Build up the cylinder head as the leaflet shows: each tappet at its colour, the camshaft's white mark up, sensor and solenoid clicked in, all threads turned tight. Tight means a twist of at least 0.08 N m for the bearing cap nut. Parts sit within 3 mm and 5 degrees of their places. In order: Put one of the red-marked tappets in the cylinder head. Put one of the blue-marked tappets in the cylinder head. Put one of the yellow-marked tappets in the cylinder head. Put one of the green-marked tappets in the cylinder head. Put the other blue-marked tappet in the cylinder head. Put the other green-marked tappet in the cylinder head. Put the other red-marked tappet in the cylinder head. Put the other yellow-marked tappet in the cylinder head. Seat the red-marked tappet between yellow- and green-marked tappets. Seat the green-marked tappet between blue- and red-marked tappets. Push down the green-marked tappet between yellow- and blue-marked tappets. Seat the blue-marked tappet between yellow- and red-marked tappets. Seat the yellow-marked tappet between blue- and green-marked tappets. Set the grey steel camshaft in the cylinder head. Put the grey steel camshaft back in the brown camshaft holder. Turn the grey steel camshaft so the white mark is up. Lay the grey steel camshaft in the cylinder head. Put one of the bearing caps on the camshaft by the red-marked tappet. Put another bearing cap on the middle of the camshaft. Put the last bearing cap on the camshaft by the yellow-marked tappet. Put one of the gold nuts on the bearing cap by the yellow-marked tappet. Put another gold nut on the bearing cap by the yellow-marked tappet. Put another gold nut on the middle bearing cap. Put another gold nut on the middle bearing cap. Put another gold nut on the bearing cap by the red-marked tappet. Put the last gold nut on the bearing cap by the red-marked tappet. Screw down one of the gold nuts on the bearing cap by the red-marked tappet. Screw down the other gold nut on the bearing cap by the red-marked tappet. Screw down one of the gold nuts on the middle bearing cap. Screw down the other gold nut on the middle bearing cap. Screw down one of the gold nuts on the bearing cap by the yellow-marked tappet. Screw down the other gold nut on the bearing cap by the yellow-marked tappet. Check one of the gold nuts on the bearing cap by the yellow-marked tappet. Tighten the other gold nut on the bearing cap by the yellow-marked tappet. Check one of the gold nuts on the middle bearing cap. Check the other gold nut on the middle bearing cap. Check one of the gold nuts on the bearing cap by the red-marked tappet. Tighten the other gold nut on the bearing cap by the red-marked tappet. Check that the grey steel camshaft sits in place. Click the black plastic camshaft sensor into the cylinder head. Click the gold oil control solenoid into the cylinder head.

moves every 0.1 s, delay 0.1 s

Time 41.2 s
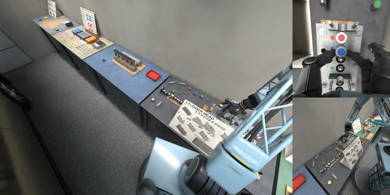C555 R658701350483597518567498574026t500474675i530595676m500523677r470595676e615536307

R501502499499500498500
R501501499498500497500
R499502501496500495500
R498503502495500494500
R497503502496500496500
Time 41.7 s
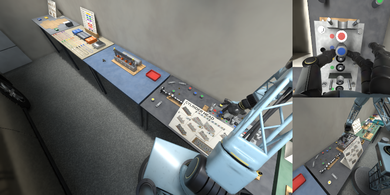C555 R659702350487598515567497574025t500474675i530595676m500522677r470595676e613537310

R497504502
R499504501
hold
hold
hold
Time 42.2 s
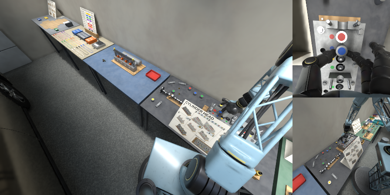C555 R658703350490599512567498574025t500475674i530595676m500523677r470595676e609537313

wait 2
R499501501
R499497501
R498493501
R499491500
hold
